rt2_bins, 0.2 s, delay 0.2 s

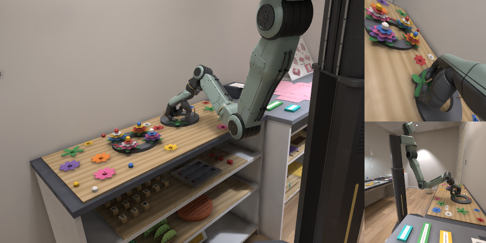R 414 -432 27, 0 0 -100, 98 -20 0, 7, tips 22 37 129, 24 75 131, 8 52 88, -13 48 79. Base. Camera 324 800 514, 6 -93 -37, -100 -4 -6

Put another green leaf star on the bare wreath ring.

0 128 128 142 128 128 128 240 128 128 128 128 128 128 128 128 128 128 128 128 128 128 128
